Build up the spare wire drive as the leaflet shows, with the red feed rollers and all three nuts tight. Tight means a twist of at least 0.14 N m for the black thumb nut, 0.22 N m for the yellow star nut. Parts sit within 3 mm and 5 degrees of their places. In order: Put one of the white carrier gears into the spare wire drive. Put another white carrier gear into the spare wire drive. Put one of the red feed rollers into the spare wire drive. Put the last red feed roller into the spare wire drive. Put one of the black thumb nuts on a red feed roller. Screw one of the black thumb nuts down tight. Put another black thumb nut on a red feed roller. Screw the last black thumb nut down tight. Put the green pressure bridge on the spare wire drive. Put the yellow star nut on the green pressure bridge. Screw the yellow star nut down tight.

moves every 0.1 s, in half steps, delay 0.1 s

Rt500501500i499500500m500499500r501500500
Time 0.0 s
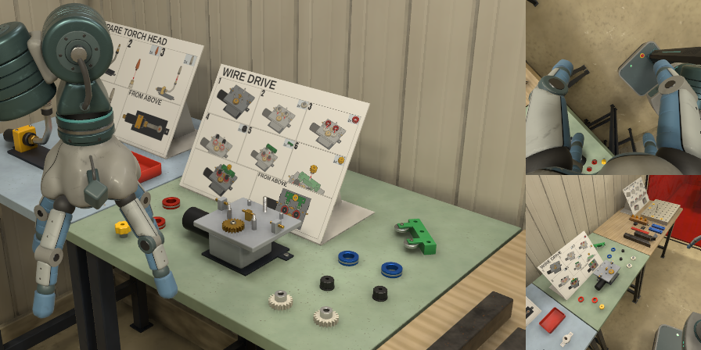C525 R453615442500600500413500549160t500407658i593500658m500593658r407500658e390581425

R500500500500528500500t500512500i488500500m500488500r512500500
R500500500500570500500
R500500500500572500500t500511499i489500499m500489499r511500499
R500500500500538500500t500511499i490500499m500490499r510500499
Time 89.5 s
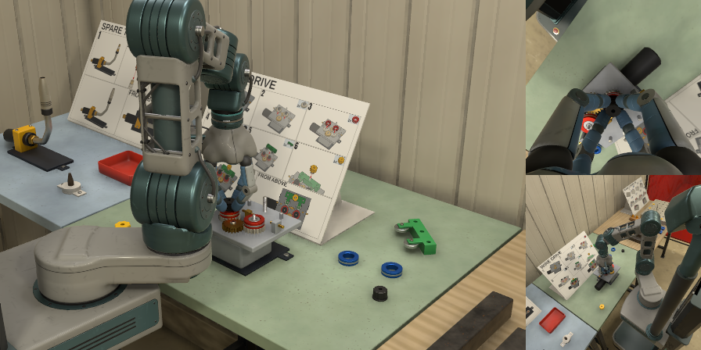C525 R482667588500600500580500560019t500481657i519500657m500519657r481500656e465567527

R502498501500610500500
R502498501500610500500
R500498500500612500500
R500498500500614500500
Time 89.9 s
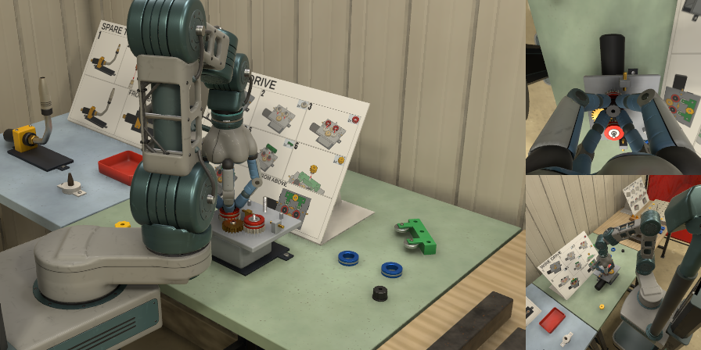C525 R482667588500600500600500494019t500481657i519500657m500519657r480500657e465567527

R500500500498614499500
R498500499498614499500
R501498498500588500500t500511495i482500490m500481490r519500490
R501500498500546500500t500512494i479500488m500478488r521500489
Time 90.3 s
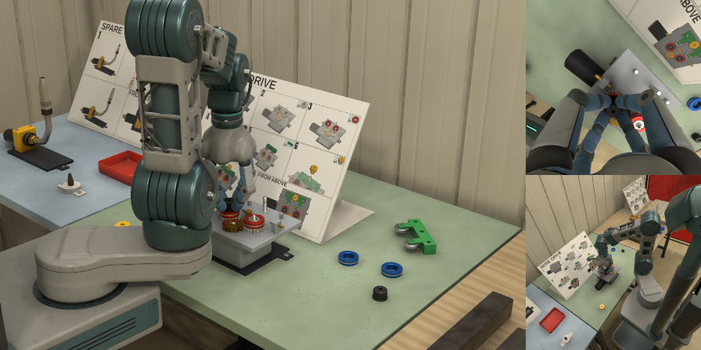C525 R482667588500600500564500423018t500482656i518500657m500519657r480500657e464567528

Rr522500488
Ri480500489
Rm499478488
Rt500510495i485500492m499483491r518500491
R497498496t500503499i495500498m500494498r506500498
Rt500499500i501500500m500501500r499500500
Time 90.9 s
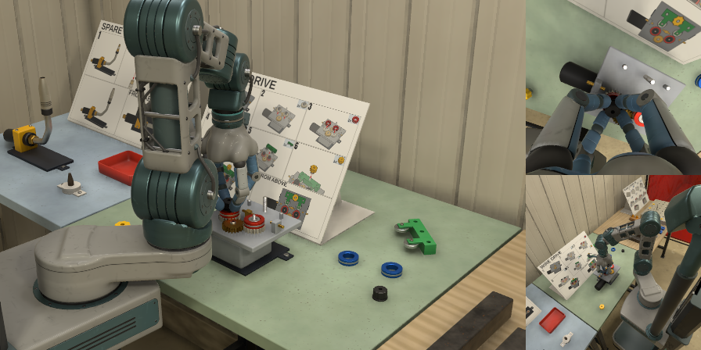C525 R482667588500600500548500412020t500481657i518500657m500520657r478500657e464567528

Rt500497500i503500500m500503500r497500500
Rt500495499i505500499m500505499r495500499
Rt500494500i508500500m500506500r494500500
R500500500i508500500r497500500
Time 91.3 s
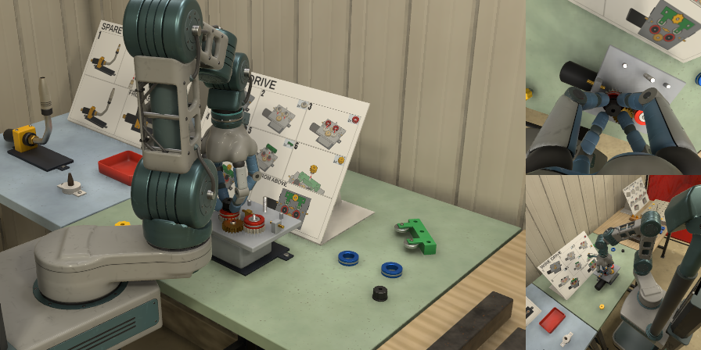C525 R482667587500600500547500412028t500477657i522500657m500524657r474500657e463567527

Ri504500500
Ri501500500m500501500
hold
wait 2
R500480500t500498500i501500500m500501500r499500500
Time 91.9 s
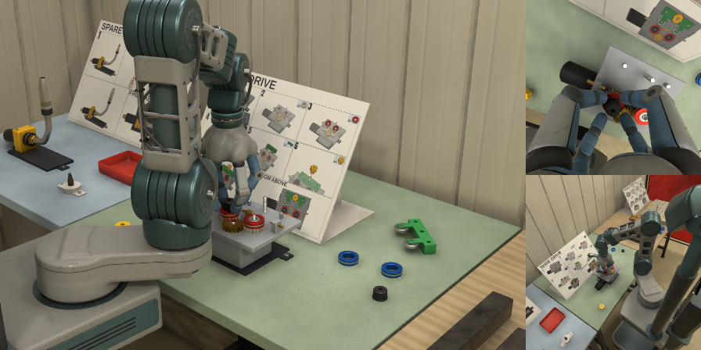C525 R482667587500600500547500412035t500473657i528500657m500527657r472500657e464567527

R504460497500496500500
R517456489500484500500
R536464479500468500500
R554470468500450500500
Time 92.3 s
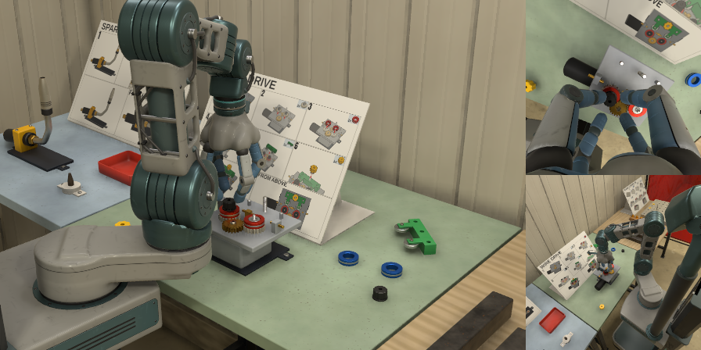C525 R484660586500600500554500416038t500471657i528500657m500528658r471500658e462567524

R566474458500438500500e506500476
R572480455500432500500
R575488454500430500500
R574496456500428500500
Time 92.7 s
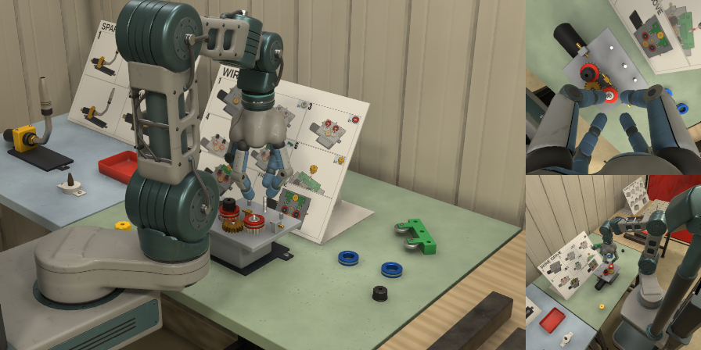C525 R500655576499600500589501454038t500471657i528500657m500528658r471500658e463567518

R574506456498428499500
R575516454499430497500
R572526455501432498500
R569534456501432498500
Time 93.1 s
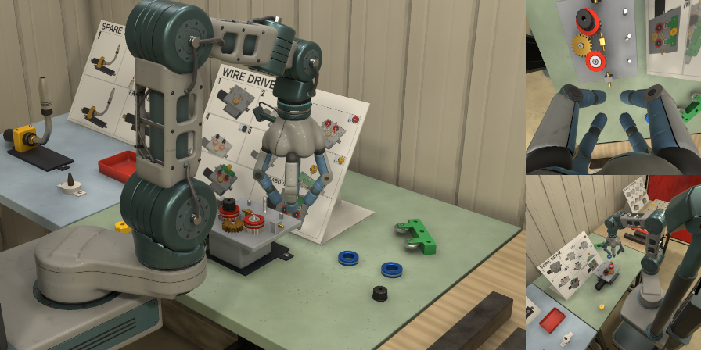C525 R516658566499600500600501503038t500471657i528500657m500528658r471500658e468568519

R569538456501432498500
R569542456499432497500
R570542458499432497500
R568540457500432500500
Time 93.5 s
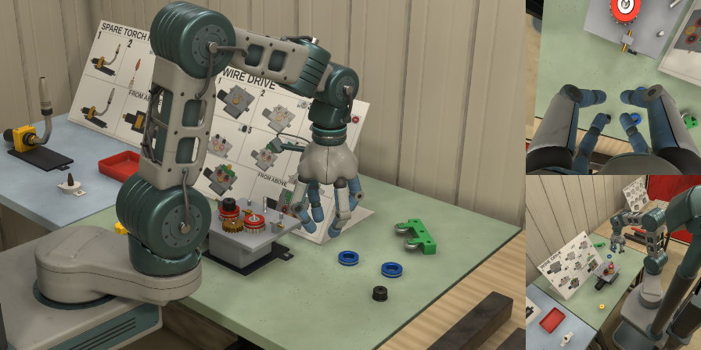C525 R529665558499600500589500546038t500471657i528500657m500528658r471500658e475569520

R568536457500432500500
R568534457501432498500
R565532460502434496500
R555528466499444497500
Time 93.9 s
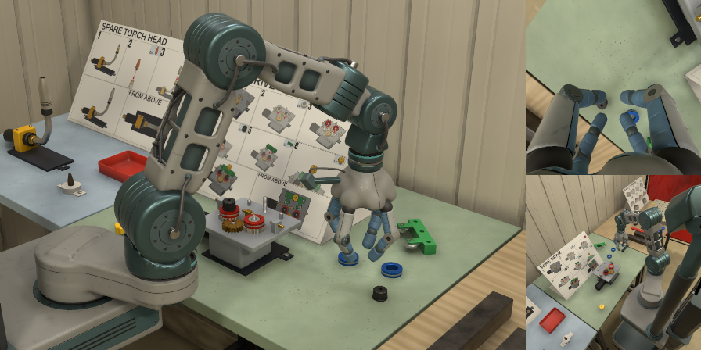C525 R545674548499600501551500586038t500471657i528500657m500528658r471500658e488575520

R544522474499456497500
R523512487499476497500
R507504495501492498500
hold
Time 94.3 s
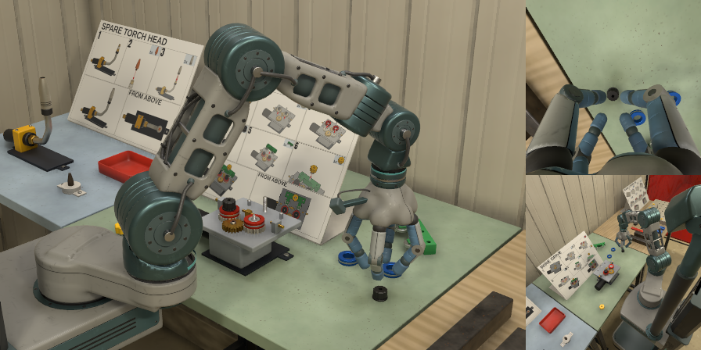C525 R551677544500600500533500594038t500471657i528500657m500528658r471500658e492578519

hold
R502528501498500499500e509512500
R502554501
R500562500
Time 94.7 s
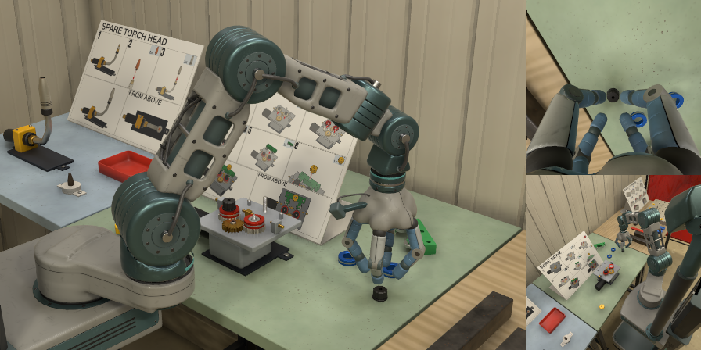C525 R551681544500600500533500595038t500471657i528500657m500528658r471500658e493579519

R500550500
R498528499
hold
R500500500
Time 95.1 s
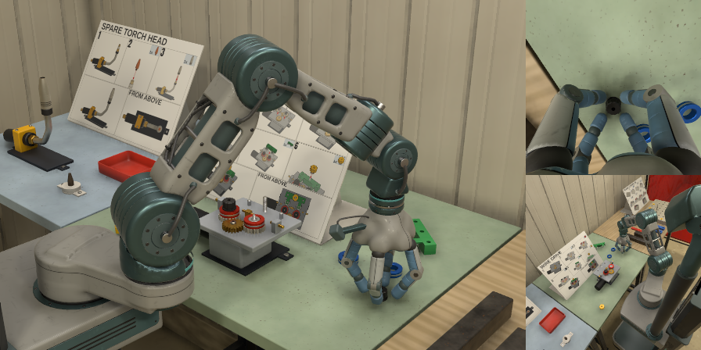C525 R551689544500600500533500595038t500471657i528500657m500528658r471500658e497582521

hold
hold
Rt500504500i495500500m500495500r505500500
hold
Rt500504500m500495500r505500500
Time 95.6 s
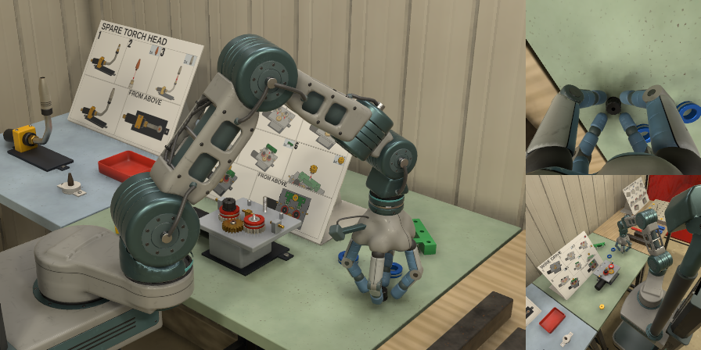C525 R551689544500600500533500595034t500473657i526500657m500526658r473500658e497582521

Rt500504500i495500500m500495500r505500500
Rt500504500i495500500m500495500r505500500
Rt500504500i495500500m500495500r505500500
Rt500504500i499500500m500497500r501500500
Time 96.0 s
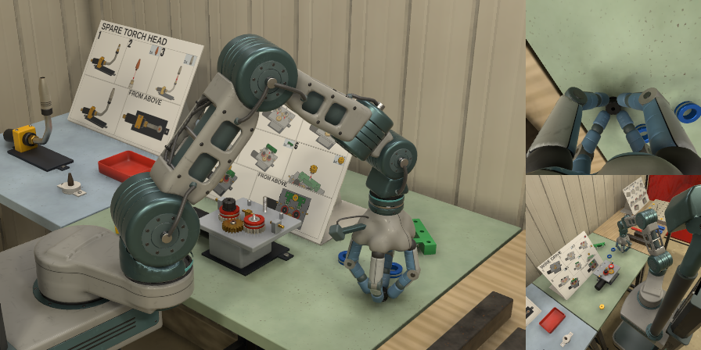C525 R551689544500600500533500595023t500478658i521500658m500521658r479500658e497582521

Rt500503498i494500497m500494497r506500497
R500502500t500508496i486500493m500486493r515500493
Rt500513493i478500488m500478487r522500488
Rt500513493i478500488m500478487r523500487
Rr522500488
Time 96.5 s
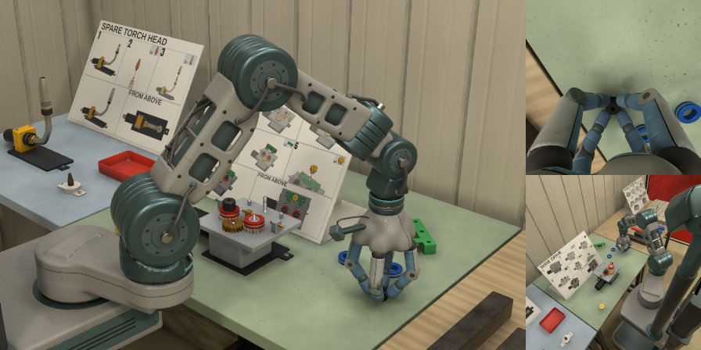C525 R551689544500600500533500594020t500479657i520500657m500519657r481500657e497582521

Rm500479488
hold
hold
R496482503500496500500
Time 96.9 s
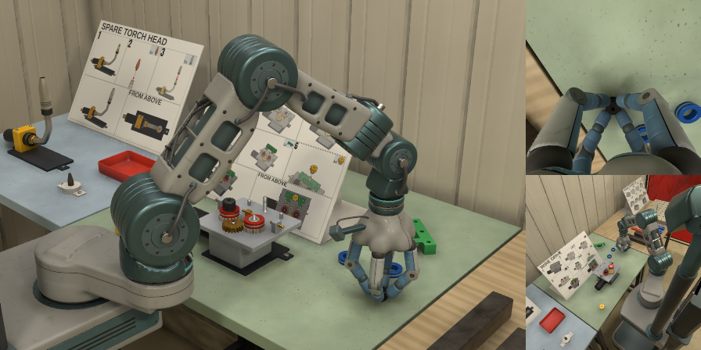C525 R551690544500600500533500595020t500480656i520500657m500519657r481500657e497582521

R491462504500488500500
R475454514500468500500
R461454522500448500500
R451456528500434500500
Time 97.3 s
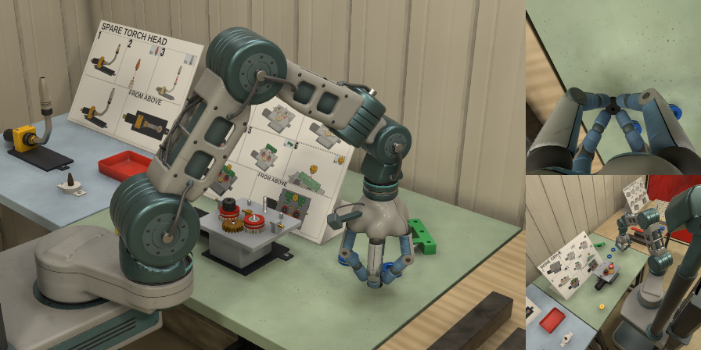C525 R546681547500600500511500599020t500480656i520500657m500519657r481500657e491578520

R446456528500428500500
R444458529499426502500
R443460530499426502500
R443462533499424502500
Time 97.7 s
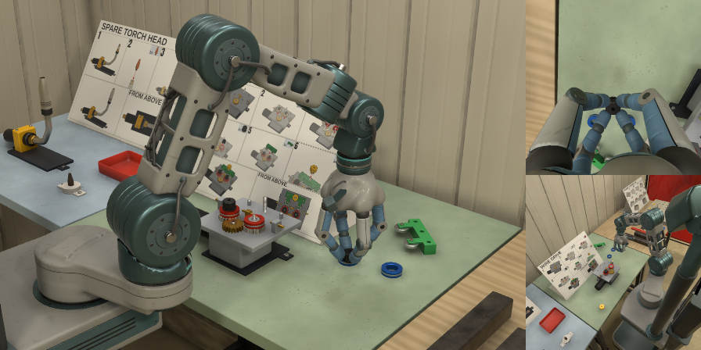C525 R536673552501600500465500594020t500480656i520500657m500519657r481500657e483574519

R442464532500424500500
R439466533500426500500
R438468535500426500500
R438472535499426502500
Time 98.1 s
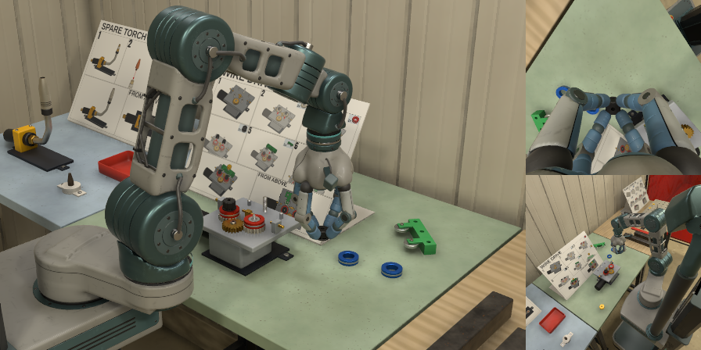C525 R522665560501600500417501555020t500480656i520500657m500519657r481500657e472570516

R438476535499426502500
R437482537499424502500
R437488537500424500500
R437494537500424500500
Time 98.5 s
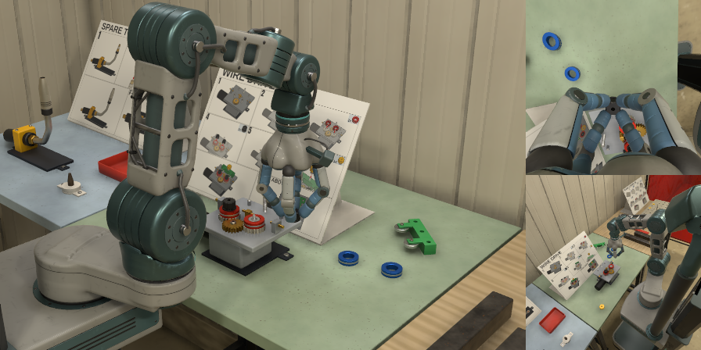C525 R510661567501600500400501510020t500480656i520500657m500519657r481500657e468568515

R439496537499426502500
R443500535499430502500
R450506530500436500500
R464514521500454500500
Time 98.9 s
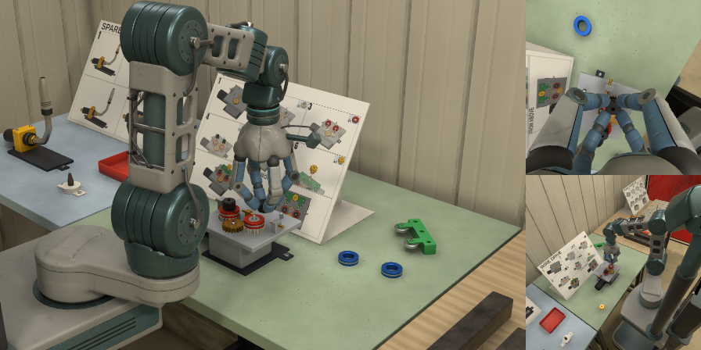C525 R497661575501600500412501453020t500480656i520500657m500519657r481500657e465568516

R479518514502472501500
R490514506501488503500
hold
hold
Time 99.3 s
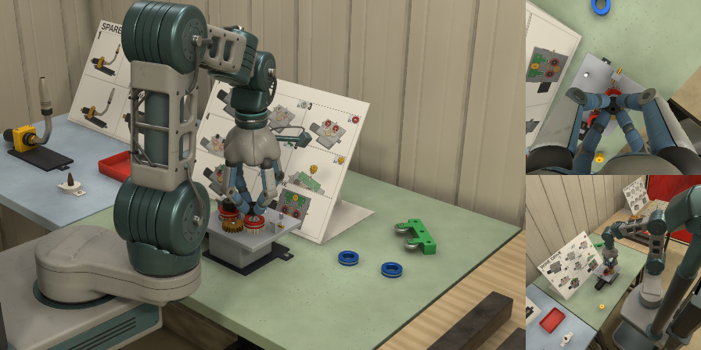C525 R494663577500600500419500442020t500480656i520500657m500519657r481500657e465568517

hold
R503502499
R503506499
R503508499
R501508498
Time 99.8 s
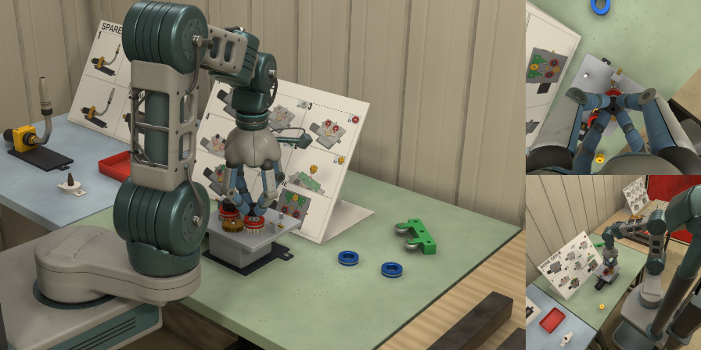C525 R494664577500600500419500442020t500480656i520500657m500519657r481500657e465568518

R501510498
R500510500
hold
hold
